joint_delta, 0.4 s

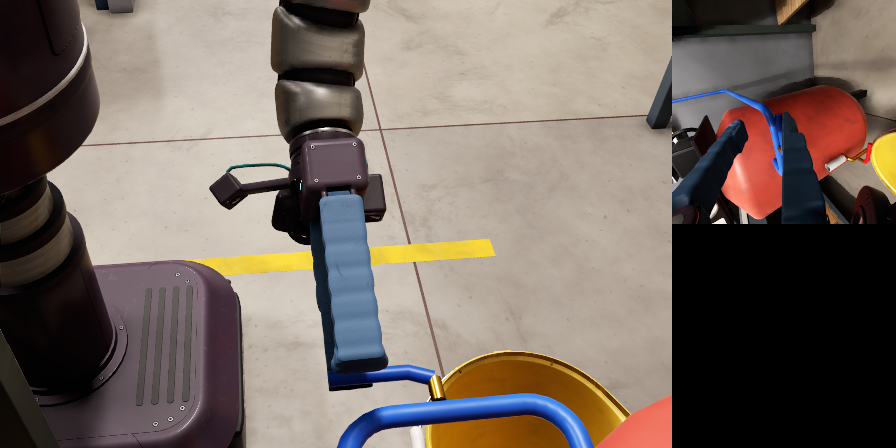R joints 10 31 -4 26 78 -22 -72, 383 -355 615, 2 -89 -45, -1 45 -89, 64. Torso joints 158. Camera 323 -684 1126, 10 70 -71, 99 -11 2

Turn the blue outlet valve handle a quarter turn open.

R493502502498507500492502
